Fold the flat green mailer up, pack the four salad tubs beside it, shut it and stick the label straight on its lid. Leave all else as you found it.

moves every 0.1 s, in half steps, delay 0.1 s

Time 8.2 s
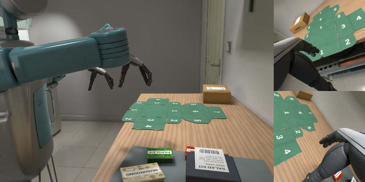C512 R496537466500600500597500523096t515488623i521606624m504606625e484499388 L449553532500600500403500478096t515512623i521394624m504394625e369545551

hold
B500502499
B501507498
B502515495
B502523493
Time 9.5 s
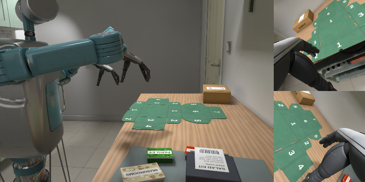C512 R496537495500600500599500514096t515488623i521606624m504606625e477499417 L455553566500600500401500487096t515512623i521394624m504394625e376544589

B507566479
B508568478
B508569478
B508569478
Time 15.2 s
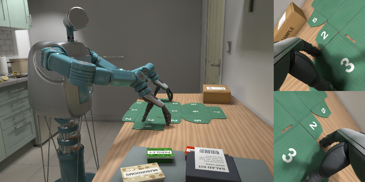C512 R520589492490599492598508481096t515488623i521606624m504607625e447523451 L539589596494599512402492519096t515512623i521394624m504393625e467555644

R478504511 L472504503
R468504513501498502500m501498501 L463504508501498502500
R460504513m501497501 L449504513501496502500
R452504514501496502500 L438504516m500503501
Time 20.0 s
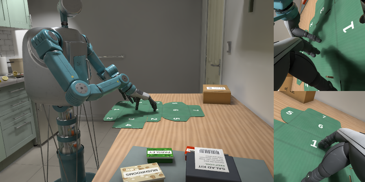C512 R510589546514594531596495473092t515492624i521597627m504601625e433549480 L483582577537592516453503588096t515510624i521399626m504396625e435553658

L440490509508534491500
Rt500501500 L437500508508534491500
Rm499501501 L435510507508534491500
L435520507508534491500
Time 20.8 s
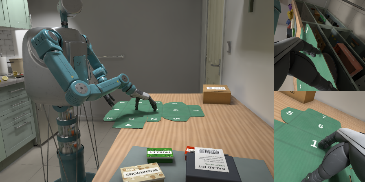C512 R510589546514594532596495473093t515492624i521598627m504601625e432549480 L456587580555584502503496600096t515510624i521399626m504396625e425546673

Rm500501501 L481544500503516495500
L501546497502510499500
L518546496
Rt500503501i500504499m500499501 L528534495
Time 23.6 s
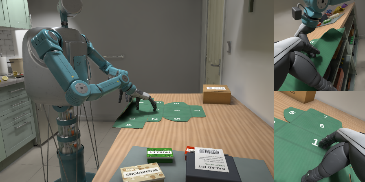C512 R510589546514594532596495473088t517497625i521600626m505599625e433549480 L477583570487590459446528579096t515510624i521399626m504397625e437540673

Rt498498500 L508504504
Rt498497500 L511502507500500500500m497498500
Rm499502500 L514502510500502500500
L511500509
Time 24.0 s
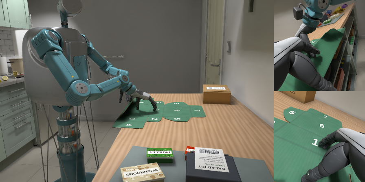C512 R510589546514594532596495473088t517497626i521600626m505599625e433549480 L478582571486590459447529580096t515510624i521399626m504397625e438539673

Rt498496499i500501500 L495486504503492503500
Rt498495499i500502500m499503501 L481466500504480507500
Rt498495499i500503500m499504501 L482454497505474509500
R497510497t498495499 L492450496508474510500m499498499
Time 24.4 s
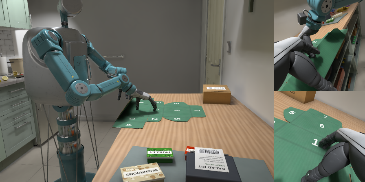C512 R510589546514594532596495473093t517493625i521602625m505600625e432549480 L475576572487590459437524574096t515510624i521399626m502397626e435540674

R502488487t498496499m499505501 L505452490509474514500m500498499
R506466475504502505500t499501500i500497500m499498500 L517460482509474516500m501498499
R508460468514506510500t500506500i500494500e507478470 L523474469509474516500m502501500
R505474463520510516500t500506501m500497500e502480468 L528488457511472515500
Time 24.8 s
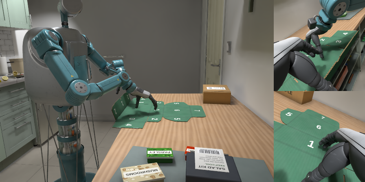C512 R511584543513593534596497472095t515491624i521601625m504602626e433548478 L478568569486592463424514563096t515510624i521399626m502395625e437543670

R505486456525512519500m500496500e495484466 L532496451511470515500
R505490452528514520500 L536502448509470514500
R505492450526514521500 L536510444508470510500
R503492451526512521500t500500499 L536520442504468505500e520514420
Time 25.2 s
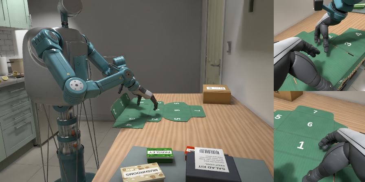C512 R511581534504587550592517464085t515497625i521597625m504597625e432544471 L485567558483592466411501545096t515510624i521399626m504396625e445548653

R503492451526512521500t500511502i500491502m500495500 L533534441501468497500
R503494451525514519500t500500499i500500501m501500500 L531546441499468492500
R503496453525514519500t500499499i500501500m500501500 L522552446497474492500
R503496451526514521500 L515556457497482492500
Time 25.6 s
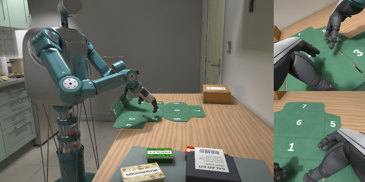C512 R511579524497575566584537460078t515501626i521593626m504594625e429542465 L492575546493593464403501523096t515510624i521399626m504396625e447552636

R503494451526512521500 L508556472498490494500
R503494451525512519500 L501554483
R501494453525514519500 L497542492499500498500
R501494451526514521500 L497528497500500494500
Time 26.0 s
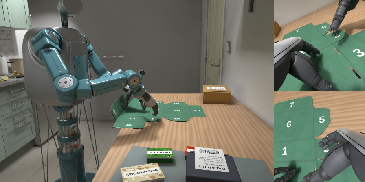C512 R512577514494560580573557462084t515498624i521596625m504596625e427540461 L494587540498593462402504517096t515510624i521399626m504396625e442556629

R503494451526512521500 L496512499498500488500
R503494453525514519500 L494502500496500480500
R501496453525514519500 L492502503496500476500
R501496451525512519500 L492502503498500475500e480510515
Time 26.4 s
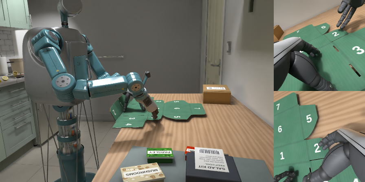C512 R512575504495542590559574468084t515497624i521596625m504596625e427538459 L493588540508592460403515517096t515510624i521399626m504396625e438558630

R501496451525512519500 L494502502498500475500
R503496457525512519500 L494504500496500476500t499499500
R502498474516508511500 L492504503496500476500m501500501
L494504502496500476500t500494502i500501501m500502501
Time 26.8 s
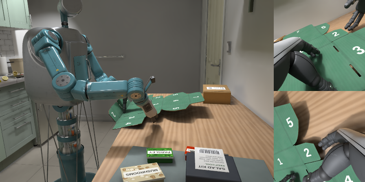C512 R512573494499524597546586479084t515497624i521596625m504596625e428537459 L492587540523588458407532516096t515511623i521399626m504396625e434560633

R500500500 L496506501t500488503i500505501m500504501
L500506500500500494500t500489503
Lt500492502i500501500m500503500
Lt500495501i500498500m500501500
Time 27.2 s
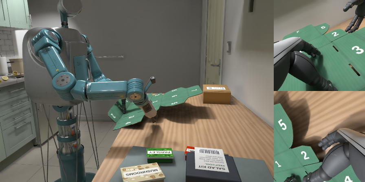C512 R512573494499524597546587479084t515497624i521596625m504596625e428537459 L491587540530585457410540516093t516508624i521403627m504398626e430561634

Lt500497501i500497499
Lt500497501i500497500
R501502497 Lt500498500m500499500
Li500498500
hold
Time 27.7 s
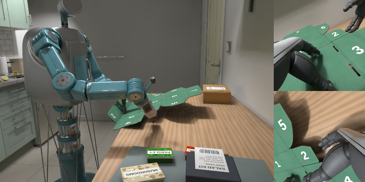C512 R512573494499524597546586479084t515497624i521596625m504596625e428537459 L492587540530585457410540516095t516509624i521400626m504399625e430561634

Lt500498501i500499500
hold
Lt500498501
R508500525497492503500 L503508501
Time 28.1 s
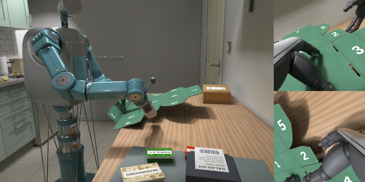C512 R512573494499524597546586479084t515497624i521596625m504596625e428537459 L492587540530585457410540516096t516510624i521398625m504398625e430561634

R518500568494478506500
R524498597490468508500 Lt500499500
R524496604490466508500
R521494588491470505500
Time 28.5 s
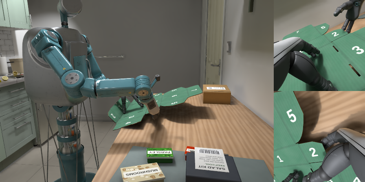C512 R515573509482528594545587483084t515497624i521596625m504596625e442534469 L492587540530585457410540516096t516510624i521398625m505398625e430561634

R513494565492480503500
R505490540495488497500 L503508501499498498500
R497486518497496492500 L503506501499498496500
R492488507498498486500i501499500 L503506501501500496500
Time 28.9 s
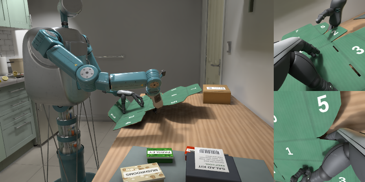C512 R517572520469532590546587485084t515497624i521597625m504596625e447532475 L492587540531585457410541516096t516511623i521398625m505398625e430562634

R490492501496500482500e471512470
R491496503498500480500 L504508501501500502500
R489498504497500478500
R488498502497500478500i500499501 L505508503502498506500
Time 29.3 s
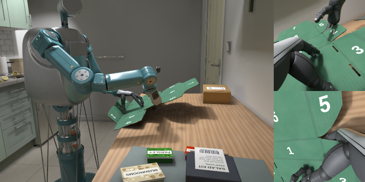C512 R515570521473538588557580483084t515497624i521597625m504596625e442534470 L492587540532584457411542516096t516511623i521398625m504398625e429562634

R488498502497500478500
R488500502497500478500 L506510500502500506500
R488500502497500478500i499497501 L507510502501500508500
R488500502497500478500i499496501 L505510503501500508500
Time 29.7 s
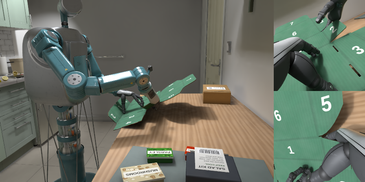C512 R513570522481545587571568481085t515497624i522599625m504596625e433538465 L492587540530585457410540516096t516511623i521398625m505398625e430561633

R488500502497502478500i499495501 L505510503503500508500
R489502504497502478500i500494501 L507512502503500509500
R490506501498500480500i500493501 L506512500502500512500
R492508503498500482500 L507512502502500514500
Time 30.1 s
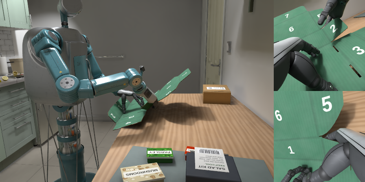C512 R511570522488549586580556479085t515497624i521599625m504596625e428540462 L492587540528586458409537516096t516510624i521398625m505399625e431561633

R494508502497500484500i501494501 L507514502503500516500
R492508503495500485500i501494501 L507514502503500516500
R492510503495500485500 L507514502503500516500
R492512503493500485500 L506514500503500516500
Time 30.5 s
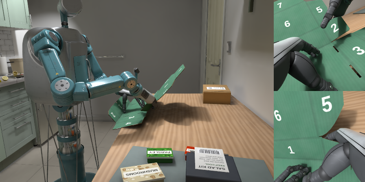C512 R510573522495553584587545477084t515497624i521597625m504596625e422543461 L492587540520589458406529516096t516510624i521398625m506399625e434560632

R491512505491500486500 L506516500503500516500
R491512505491498486500 L504516501502500514500
R491512505491498486500 L505516503504500513500e516492499
R489514506489500487500 L504516501504500513500e516490499
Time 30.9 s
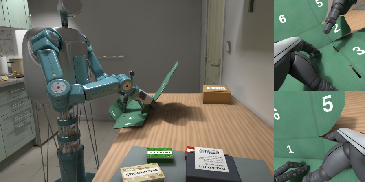C512 R508575522500558581591534475084t515497624i521596625m504596625e418544460 L493588539513591460404521516096t516510623i521398625m505399625e437559631

R489516506489500487500 L503516501502500512500
R489516506489498487500 L503516501502500512500
R490518508492498488500 L503516501502500512500
R490518508490500489500 L503516501502500512500
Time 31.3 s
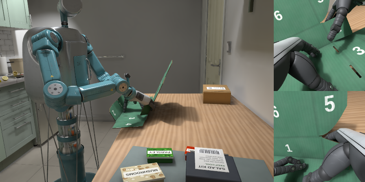C512 R507578523506564577594523473084t515497624i521597625m504596625e414546460 L493588539506592461402514516096t516510623i521398625m505399625e439557630

R488520508489500487500 L501516502504500511500
R486524509487500485500 L501516502503500509500
R486528509484500482500 L501516502503500508500
R485532511482502478500i500494502
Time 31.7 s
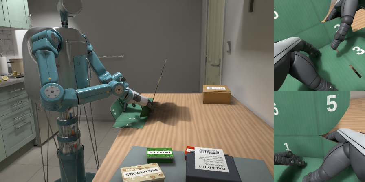C512 R505581523515569571595510471084t515497624i522597625m504596625e409549462 L494589539499592462402506517096t516510623i521398625m505399625e441556629

R485536513482502477500 L499514503501500504500
R485540513480504477500
R489538512479504475500i499493501
R490532509486504482500
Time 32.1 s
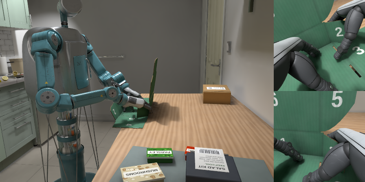C512 R504586524529573562594490468084t515497624i522597626m504596625e403554467 L494589539499592462402506517096t516510624i521398625m505398625e441556629

R492524507
R496522506496500499500
Rt495499500
Rt494499500
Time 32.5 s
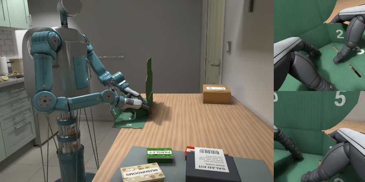C512 R503587524536573557592480467083t519498624i521595626m504596625e398557471 L494589539499592462402506517096t516510624i521398625m505398625e441556629

Rt493498500 L503504508i500499500
Rt492498500i500496501 L506488519t499500500m499498500
R496520508496500501500 L511476541503500501500t499502499i500498499m499498500
Rt491498499 L512476557503500497500i500497499m499498500
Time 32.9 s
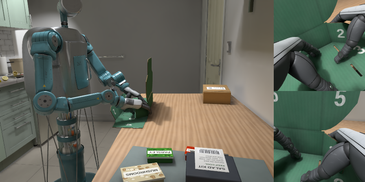C512 R503587524536573558592480468083t519498625i521595626m504596625e399557471 L494588541498593463402505517096t516509624i521398625m505397625e442556630

Rt490498499 L515486577506498494500t500502500
R497522503t489498498i500496500 L516492594506498494500e499486578
L519494603509500495500t500492501i500504500m500506500e497478587
Rt488498498 L521496607509500495500e490474585
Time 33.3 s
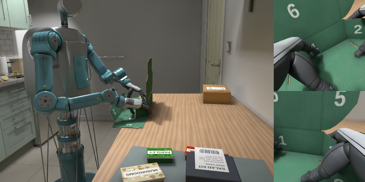C512 R503587524536573558593480468083t519498625i521595626m504596625e399557471 L497584557502594466402508516096t515512623i521396625m504395625e441554644

Rt488498499 L518496606508500493500i500504500e484470585
Rt487499499i500498501 L518496606508498493500i500499499m500504500e481466582
L518496606508498493500i500496498e480462578
Rt486498499 L520496605508500493500i500495498
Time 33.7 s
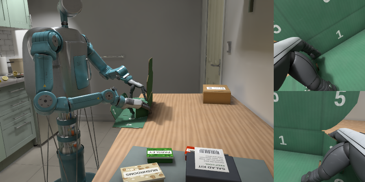C512 R503587524535573558593481468083t518497625i521595625m504596625e399557471 L501583580507596472402512516085t515503624i521405627m504401625e438548662

Rt486498498 L518496606508500493500t500494501m500502500
Rt485498498 L521496607510498492500t500499500i501493498m500501500
L536498579506498494500i501496498
Rt485498498 L566500527
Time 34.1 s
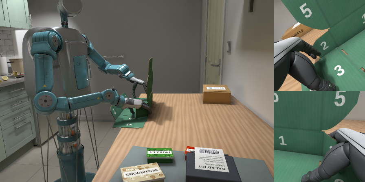C512 R503587524535573558593481467084t517497625i521596626m504596625e399557471 L506582604513597479403516517081t515500624i521404627m504404625e433538678

Rt485498498i501497500 L577498483502500499500
Rt484498497 L558500458t500501500
L525500448i500496498
L496500444i500496498e520518464
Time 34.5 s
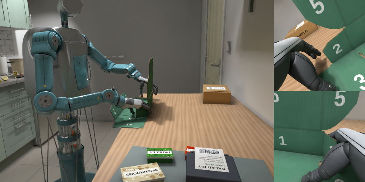C512 R503587524535573558593481467084t517497625i521596625m504596625e399557471 L519582603514597480403517517083t515502624i521405627m504404625e440538673

Rt483499498 L470500453i500496498
L449500473i500496498
Rt483499498 L434502486i500496498
L427502484i501496497
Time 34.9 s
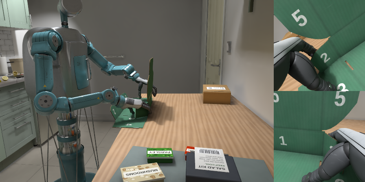C512 R503587525535573558593482467084t516497624i521596625m504596625e399557471 L512582594514597480403518517083t515503624i520405627m504404625e439543669

Rt483498497i501498501 L434502471i501495496
L447502454
Rt483498497 L465498457i501499496
L478498484500498500500i501501498
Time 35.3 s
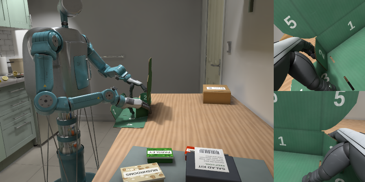C512 R503587525535573558593482467084t516497624i521596625m504596625e399557471 L500582588514597480403517516085t515503624i521401624m504404625e435547667

Rt482499498 L488498527500496500500i501503499
L495498573500492500500i501503501e476466561
L498498602500488500500i501503502e468448580
Rt482499497 L499496612500488500500i500502503
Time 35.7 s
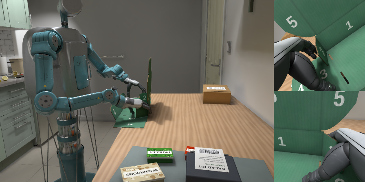C512 R503587525535573558593482467084t516497625i522596626m504596625e399557471 L496582593515597480402518513085t515503624i521402622m504404625e432545671

L499496585501492502500
L499498540
Ri500499500 L501500508500498500500
hold
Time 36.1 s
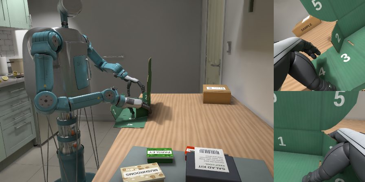C512 R503587525535573558593482467084t516497624i521596626m504596625e399557471 L496581611516597481402517507084t515503624i522404625m504404625e425535684

hold
L461502504500490500500
Rt482499497 L426502505500480500500
L424500493500476500500
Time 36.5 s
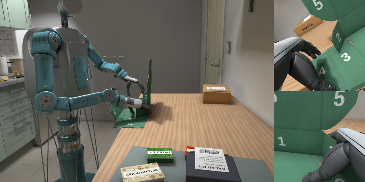C512 R503587525535573558593482467085t516497624i521596625m504596625e399557471 L493581611516597482402517504084t515503624i521404625m504404625e423536684

L446500476500474500500
Ri500498501 L481502462501476502500
Rt481499497 L513502458503478501500
L542500467502482499500e536542437
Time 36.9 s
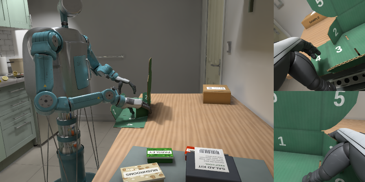C512 R503587525535573558593482467084t516497624i521597625m504596625e399557471 L481581607520597485403517485084t515503624i521404625m504404625e417545678

L561500480500488500500
L564500483500498500500
Rt481500497 L554502478500506500500
Ri500497500 L536502461503514501500
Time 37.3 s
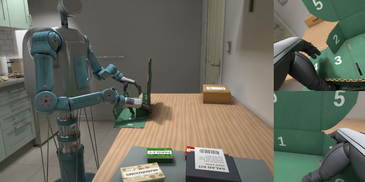C512 R503587525535573558593482467085t515497624i521597626m504596625e399557471 L492581602521597487404517477084t515503624i521404625m504404625e425551667

L520500445505522503500t501499501
Rt482500497 L507500432508524504500t502499501
L499502427510520505500e539508447
L496502423512518504500t503500500i500499500
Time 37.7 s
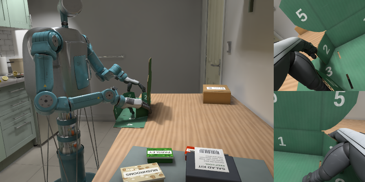C512 R503587525535573558593482467084t515497624i521596625m504596625e399557471 L497581591517598488402516491083t514502624i521404625m504404625e432552660

L495502422515520506500
Rt483500498 L493504422515520506500
L493504429512518504500t503501500i500500501
L498500454508510504500t503502500
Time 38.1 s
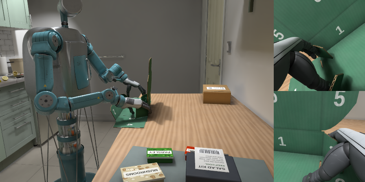C512 R503587525535573558593482467084t515497624i521596625m504596625e399557471 L495581574511599497401512509082t515501625i521404625m504404625e442554643

hold
Rt483499498i501498501 L499502498500500500500i501500500
L500502500
Rt484499498
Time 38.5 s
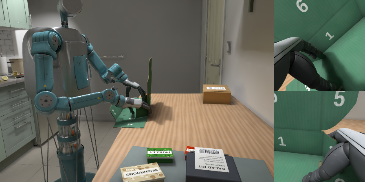C512 R503587525535573558593482467084t515497625i521596625m504596625e399557471 L495581570510599499401510512084t517503625i521404626m504404625e442554641

Rt484499497 L503500508500502500500t500505499i500496499m500496500
L507498542502516506500t499506499i500494499e505482553
L514496580503528509500t499506499i500494499e505464597
Ri500498500 L517494597502534512500t499504499i500495499e500450614
